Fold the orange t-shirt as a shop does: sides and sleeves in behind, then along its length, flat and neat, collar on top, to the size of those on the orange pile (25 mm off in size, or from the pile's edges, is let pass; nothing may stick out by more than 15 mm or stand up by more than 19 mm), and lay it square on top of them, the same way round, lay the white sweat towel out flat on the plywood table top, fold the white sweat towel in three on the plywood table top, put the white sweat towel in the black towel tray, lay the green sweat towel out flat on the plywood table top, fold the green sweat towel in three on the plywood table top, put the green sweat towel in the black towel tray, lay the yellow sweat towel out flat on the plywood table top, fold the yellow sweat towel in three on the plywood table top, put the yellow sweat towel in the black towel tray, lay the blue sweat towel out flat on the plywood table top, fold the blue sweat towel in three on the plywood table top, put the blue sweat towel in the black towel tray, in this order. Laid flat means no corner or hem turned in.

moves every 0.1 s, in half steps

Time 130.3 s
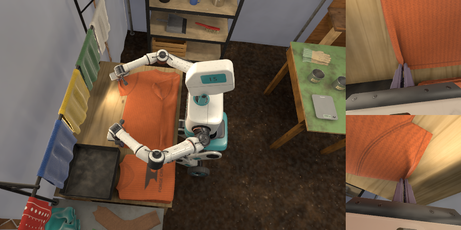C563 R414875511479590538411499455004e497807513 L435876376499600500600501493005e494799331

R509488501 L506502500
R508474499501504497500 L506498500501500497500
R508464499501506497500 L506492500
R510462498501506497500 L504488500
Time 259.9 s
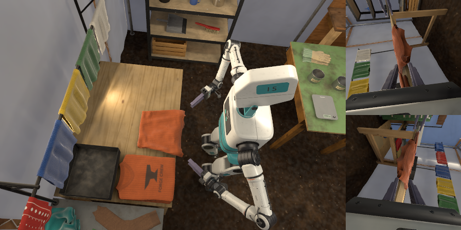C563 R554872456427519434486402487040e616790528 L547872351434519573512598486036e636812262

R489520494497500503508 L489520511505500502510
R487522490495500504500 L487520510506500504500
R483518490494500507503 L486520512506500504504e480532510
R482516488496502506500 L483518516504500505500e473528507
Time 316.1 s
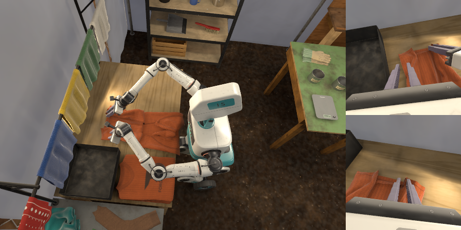C563 R404871432437577491498509600022e498792485 L419851384455587520521489597025e498821320

R503494501
R508484503500496496500
R513470506501496493503
R517458510501494493500
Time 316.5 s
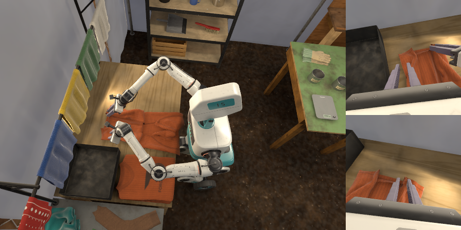C563 R405868433440579490495509599025e500790486 L419851384455587520521489597025e498821320

R522454513501494493500
R526458516503494492500e521490524
R526464516503490492500
R525472518503486492500
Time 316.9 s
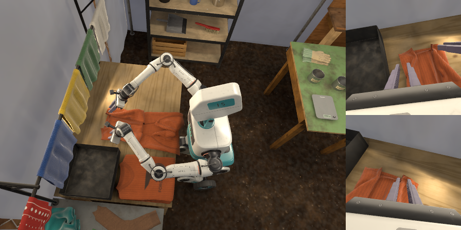C563 R411859436445583488490508599025e504788491 L419851384455587520521488597025e498821320

R523476521503486492503
R524478523505484491500
R525480524505484491500
R525482524504486494500
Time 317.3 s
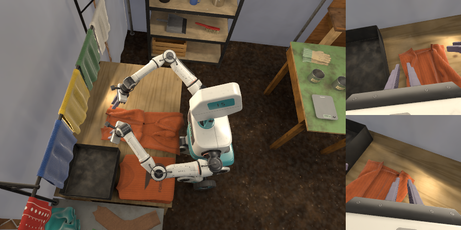C563 R416854441451586485479505598028e508788496 L419851384455587520521488597025e498821320

R523484525502486495500
R523488525503486492500
R521490524503488492500
R520494522502490495500
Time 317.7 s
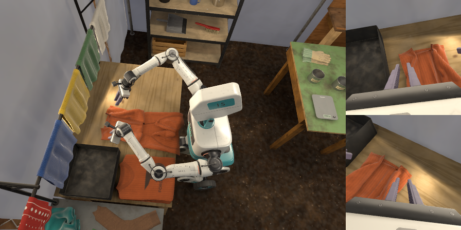C563 R421851446457589482469505595028e512788501 L419851384455587520521488597025e498821320

R518496519503492497500
R511498511501496497500
hold
hold
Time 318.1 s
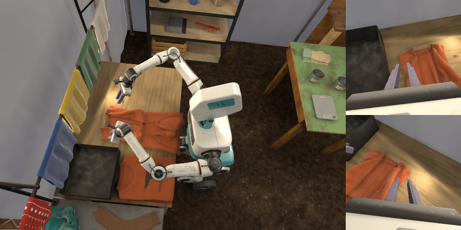C563 R423850448459589481466504594028e514789503 L419851384455587520521488597025e498821320

hold
R500496500 L500496500
R500488500e499490503 L500486500e500486500
R500472500e499476503 L500472500e500472500
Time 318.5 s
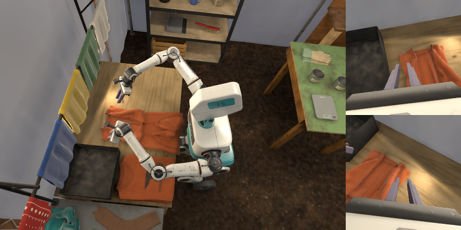C563 R423848448460589481466504594028e514788503 L419849384455587520521489597025e498820320

R500460500e500462500 L500460500e500460500
R500450500e501456497 L500452500e501454502
R500450500e499456498 L500450500e499454503
R500456500e500458500 L500456500e500458500
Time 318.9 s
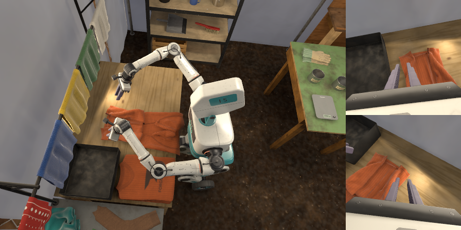C563 R423838448459589481466504594028e514779503 L419839384455587520521488597025e498810321

R500462500e500460500 L500462500e500460500
R500462500e500462500 L500462500e500460500
R500460500e500462500 L500460500e500460500
R500462500e500460500 L500460500e500462500
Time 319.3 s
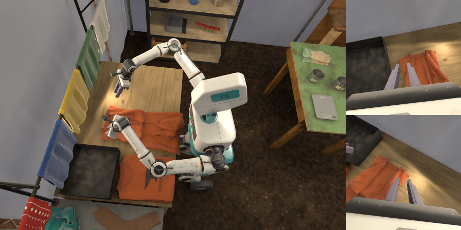C563 R423829448459589481466504594028e514770503 L419830384455587520521489597025e498801321

R500462500e500460500 L500462500e500462500
R500462500e500460500 L501462502e500462500
R500462500e500462500 L500462500e500462500
R500464500e500462500 L500464500e499462498
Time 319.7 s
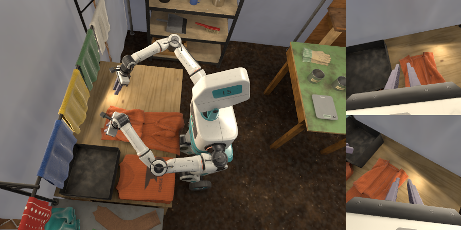C563 R423821448459589481466504594028e514762503 L419822384455587520521489597025e498793321

R500472500e499466503 L500472500e501468497
R500484500e499476503 L500484500e501480497
hold
hold
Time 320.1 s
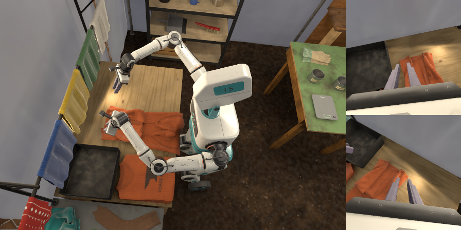C563 R423818449460589481466504594028e513757503 L419819384455587520521489597025e498788320

hold
hold
hold
B496500500
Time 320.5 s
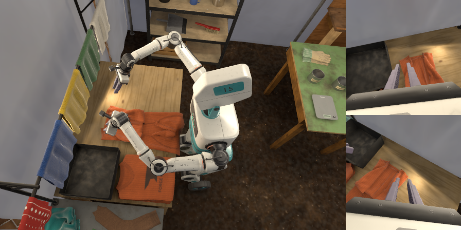C563 R423818449459589481466504594028e513757503 L419819384455587520521488597025e498788320

B485500500
B470500500
B456500500
B447500500
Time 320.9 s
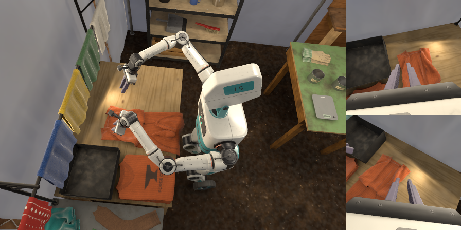C563 R438818450460589481466504594028e525757504 L433819385455587520521488597025e510788322

B442500501
B441500501
B444500500
B452500500
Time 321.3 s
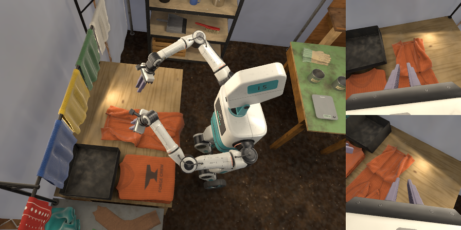C563 R463817453459589481466504594028e550757507 L458819388454587520521489597025e535788324

B464500500
B478500500
B491500498
B500500488
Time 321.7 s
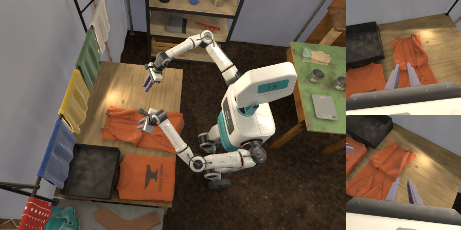C563 R471818454459589481466504594028e561757508 L467819390454587520521489597025e546788326

B502500470
L500500504 B501500455
R504500505 B499500451
B499500458
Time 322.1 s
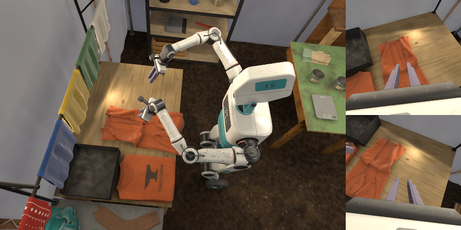C563 R480818474457589486478505598028e574757515 L467819411458587526534489593025e538788336

B499500473
hold
R498500494 L500500496
hold
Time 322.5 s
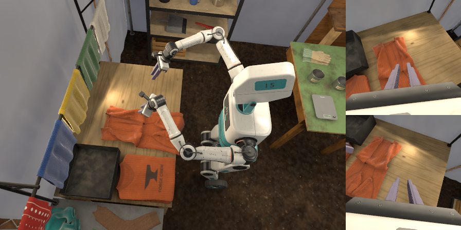C563 R482818478457589488481504598028e580757518 L467819415458587527536489592025e535788340

hold
R499500503
hold
hold
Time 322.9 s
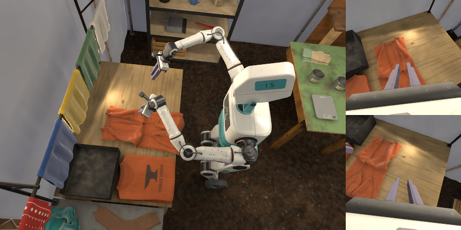C563 R482818478457589488481504598028e580757517 L467819415458587527536489592025e535788340

L510502483499498498500
L521506466498498494503
L525508455499496492500
L528510452498496490500
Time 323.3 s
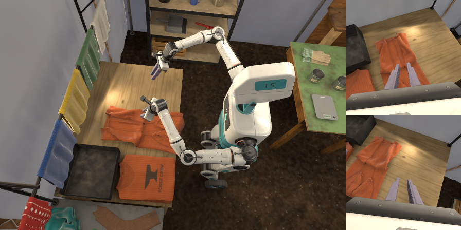C563 R482818478457589488481504598028e580757517 L472820408461589525534488593025e535790334

L533512448498496490500
L535514443498496490500
L538518439497494488500
L537520437497494486500
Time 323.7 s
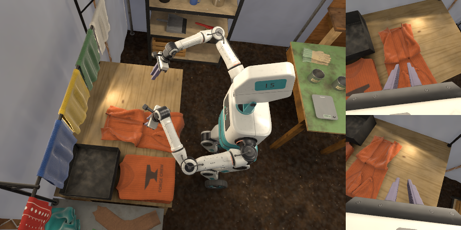C563 R482818478457589488481504598028e580757517 L480824395467592523529487595028e537793323

L542524438497494486500
L542526438497494486503
L542528438497496486500
L544530437497496486500
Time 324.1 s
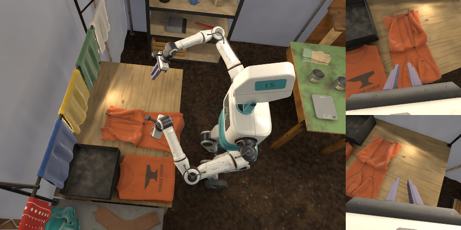C563 R482818478457589488481505598028e580757517 L489829382475595520524486596031e540797312

L543532440499498487500
L541534442502502488500
L541538447504504488500
L540540449504502488500
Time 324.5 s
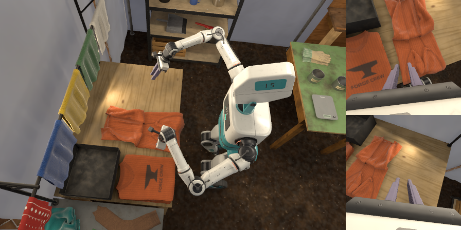C563 R482818478457589488481505598028e580757517 L498837370484596522524482596031e547802300

L537540453502502488500
L535540458502504488500
L532538461503502490500
L529536465501502493500
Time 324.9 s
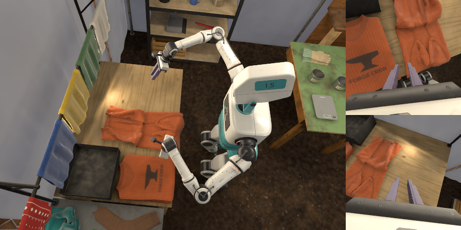C563 R482818478457589488481505598028e580757517 L504845361490597524524479595031e554806290

L525532471501502493500
L521528477501502493500
L514516486
L505506496
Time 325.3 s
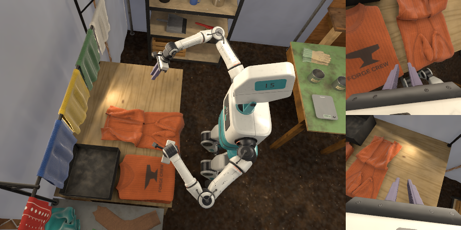C563 R482818478457589488481504598028e580757517 L509850356494597525524477594031e559808286

hold
hold
hold
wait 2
R500498506
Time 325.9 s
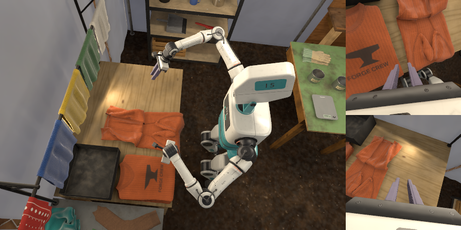C563 R482818478457589488481504598028e580757517 L509850356494597525524478594031e559808286

R503496514500502500500
R505494524501504502500
R508492531501506502500
R511488539501506502500e522494511
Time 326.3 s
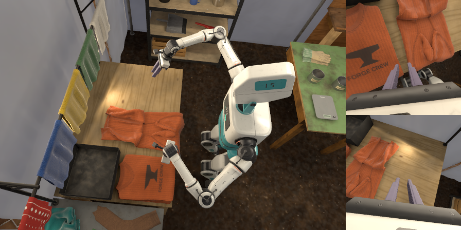C563 R483816484456589489485504599028e582757519 L509850356494597525524477594031e559808286

R513486549501508502500e529492512
R517486553499508503500e535494516
R522486560499510503500e538500519
R526486565499510503500e542502520
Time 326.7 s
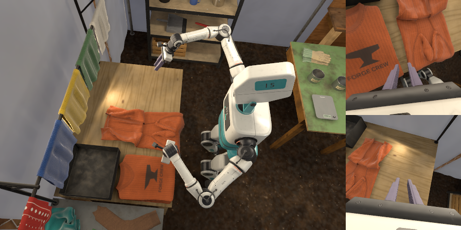C563 R487813496453588492491504600028e590756523 L509850356494597525524477594031e559808286

R531488565496512501500e545506521
R533492566494512502500e548510522
R537496565494512502500e550516523
R542502561492510501500e552522522
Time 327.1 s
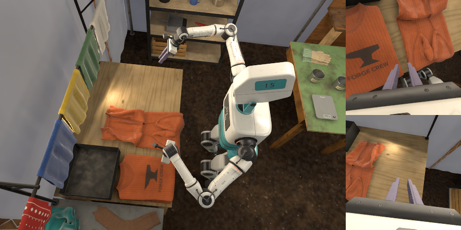C563 R495811511451587492500509600028e601759528 L509850356494597525524477594031e559808286

R543508554488510503500e552528522
R542514546486508502500e551534520
R539520534486506502500e546540518
R537528522484506502500e544550517
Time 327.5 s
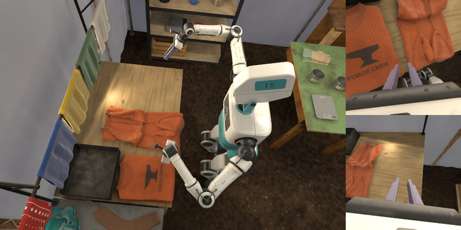C563 R504815519448584485505520598028e612766533 L509850356494597525524477594031e559808286

R533534508479504502500e538556515
R527538493477500501500e529564512
R520542479476500499500e516564508
R513548467473502498500e510562504 Le500500500
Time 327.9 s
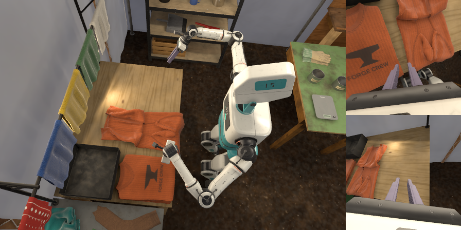C563 R509824517448580471506537593028e618780535 L509850356494597525524477594031e559808286

R507550458472504494500e501562504
R501550448473506492500e491558499
R496552437474504489500e481556497
R493548425473502487500e472554494
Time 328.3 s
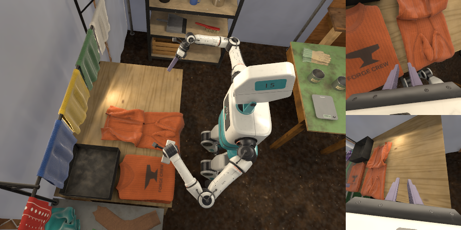C563 R509835504452576456512555583028e617793535 L509851356494597524524478594031e559808286

R488540412475498486500e462548492
R486534400477496486500e454546488
R484526392480492487500e446540485
R487520387484488487500e441530483
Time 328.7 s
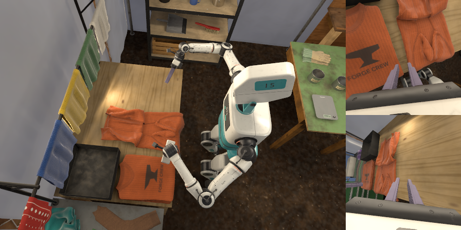C563 R506842482462572442515566573028e607803533 L509850356494597524524478594031e559808286

R490512385488486487500e436520481
R494508384493484488500e433510479
R497504385497484488500e430502476
R501500392500482489500e429492475
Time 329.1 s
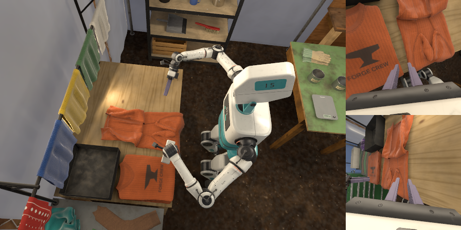C563 R505843457476573436512568572028e592806528 L509850356494597524524478594031e559808286

R507498400504482490500e433486473
R511498409509484490500e434480471
R515500419513484490500e436468470
R515500429517486493500e440460470
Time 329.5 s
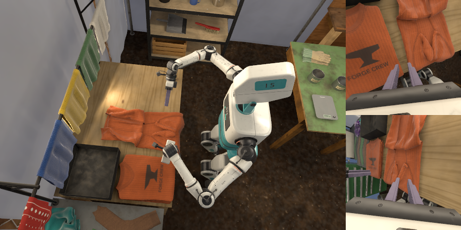C563 R508843438490579440508561579028e577801521 L509850356494597524524478594031e559808286

R515502442517488495500e447456470
R516504455520488496500e453456469
R513504467523490497500e458448470
R510504477523492497500e462446470
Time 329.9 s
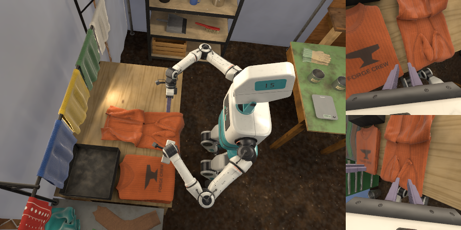C563 R511844429496588453502547588028e567791515 L509851356494597524524478594031e559808286

R507502486523494499500e472448473
R507502495524496501500e477452475 L500498500
R505504502522498502500e481448475
R502504506522500502500
